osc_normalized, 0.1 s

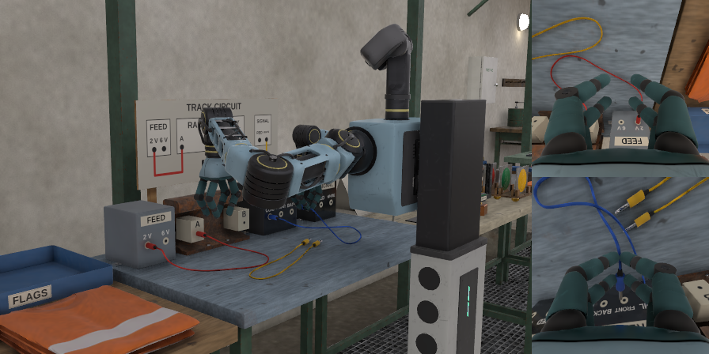R 391 -51 106, 0 -1 -100, 25 97 -1, 0, tips 19 -9 129, 19 7 128, -19 11 130, -19 -12 129. L 313 400 171, 0 0 -100, -1 100 0, 25, tips 19 21 131, 19 -21 131, -19 -21 131, -19 21 131. Base. Camera -747 1399 467, 66 -73 -14, -74 -67 0

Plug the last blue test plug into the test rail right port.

[-0.001, 0.142, -0.012, -0.006, -0.002, 0.057, 1.00, 0.000, 0.000, 0.000, 0.000, 0.000, 0.000, 0.000, 0.000, 0.000, 0.000, 0.000, 0.000, 0.000, 0.000, 0.000, 0.000, 0.000, 0.000, 0.55, 0.000, 0.000, 0.000, 0.000, 0.000, 0.000, 0.000, 0.000, 0.000, 0.000, 0.000, 0.000, 0.000, 0.000, 0.000]
